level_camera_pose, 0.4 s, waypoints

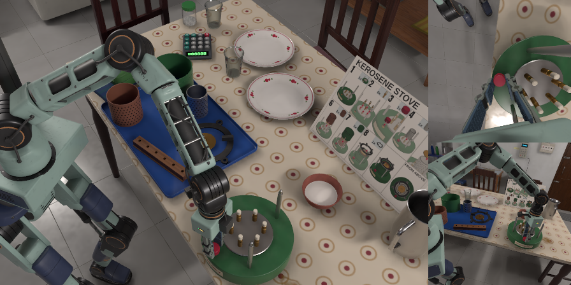R -21 1105 581, 1 100 -1, 55 0 84, 30. Base. Camera 1958, -1 76 65, 100 2 0
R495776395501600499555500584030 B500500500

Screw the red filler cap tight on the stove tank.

R495776395501600499555500584046
